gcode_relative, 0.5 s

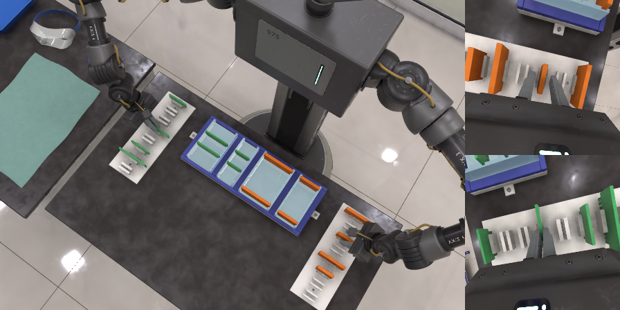R 370 -335 37, 0 44 -90, 100 0 0, 5. L 326 391 35, 0 -44 -90, -100 0 0, 30. Base. Camera 712 204 1454, -27 -18 -95, -57 82 1

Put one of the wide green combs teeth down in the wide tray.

T1 G91 G1 X-0.6 Y5.3 Z39.3 A0.0 B0.0 C0.0 S0.0
